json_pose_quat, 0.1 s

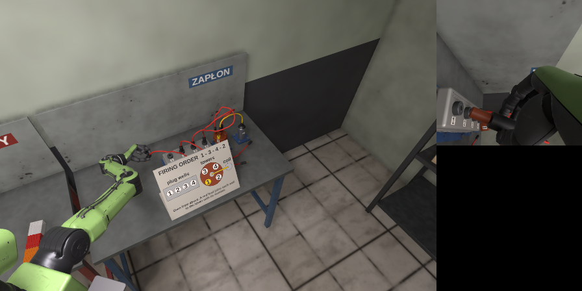R 166 -789 220, -75 -37 -56, 23 -93 30, 16, tips 16 30 124, 25 59 125, 6 62 125, -10 43 56. Base. Camera -439 25 1348, 17 -64 -75, -97 -25 -1
{"arm": {"position": [0.166, -0.789, 0.220], "rotation": [0.189, 0.881, 0.038, -0.432], "gripper": 0.016, "thumb": [0.016, 0.030, 0.124], "index": [0.025, 0.059, 0.125], "middle": [0.006, 0.062, 0.125], "ring": [-0.010, 0.043, 0.056]}, "base": [0.000, 0.000, 0.000]}

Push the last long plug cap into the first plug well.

{"arm": {"position": [0.158, -0.802, 0.256], "rotation": [0.138, 0.873, -0.004, -0.468], "gripper": 0.001, "thumb": [0.018, 0.059, 0.112], "index": [0.021, 0.044, 0.119], "middle": [0.005, 0.047, 0.118]}}
